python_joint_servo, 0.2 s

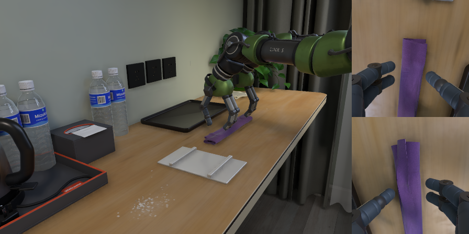R joints -25 -5 97 -19 -57 -149, 469 -74 805, 0 0 -100, -100 1 0, 46, tips 0 -32 145, 12 31 146, -12 31 147. L joints -23 -5 98 -17 -56 -152, 470 83 806, 0 0 -100, 100 -1 0, 45, tips 0 32 146, 12 -31 146, -12 -31 147. Torso joints 688. Base. Camera 96 793 1077, 58 -76 -30, -80 -59 -4
right.servo_j([-0.435, -0.086, 1.697, -0.334, -0.988, -2.602])
right.gripper.move(0.046)
right.move_thumb(0.000, -0.032, 0.145)
right.move_index(0.012, 0.031, 0.146)
right.move_middle(-0.012, 0.031, 0.147)
left.servo_j([-0.408, -0.093, 1.708, -0.305, -0.979, -2.655])
left.gripper.move(0.045)
left.move_thumb(0.000, 0.032, 0.146)
left.move_index(0.012, -0.031, 0.146)
left.move_middle(-0.012, -0.031, 0.147)
torso.move(0.688)
base.move(0.000, 0.000, 0.000)

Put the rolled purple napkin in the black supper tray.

right.servo_j([-0.434, -0.080, 1.648, -0.342, -0.948, -2.587])
left.servo_j([-0.405, -0.081, 1.653, -0.311, -0.938, -2.644])
left.gripper.move(0.046)
left.move_index(0.012, -0.030, 0.146)
left.move_middle(-0.012, -0.031, 0.146)
